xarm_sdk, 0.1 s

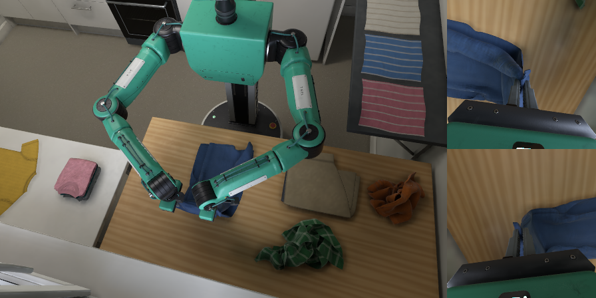R 694 -79 911, 0 0 -100, -100 1 0, 7. L 697 69 914, 0 1 -100, 100 -1 0, 7. Base. Camera 915 263 1984, -40 -18 -90, -23 97 -9
right.set_servo_cartesian([694.0, -79.3, 910.7, 179.9, 0.2, -90.4])
right.set_gripper_position(56)
left.set_servo_cartesian([696.7, 68.9, 914.3, 179.9, -0.3, 89.6])
left.set_gripper_position(56)
base.move(0.0, 0.0, 0.0)

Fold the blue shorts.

right.set_servo_cartesian([715.7, -79.3, 888.6, 180.3, 0.0, -89.9])
right.set_gripper_position(37)
left.set_servo_cartesian([717.1, 68.2, 892.2, 179.7, -0.3, 89.7])
left.set_gripper_position(31)
base.move(0.0, -0.1, 0.0)
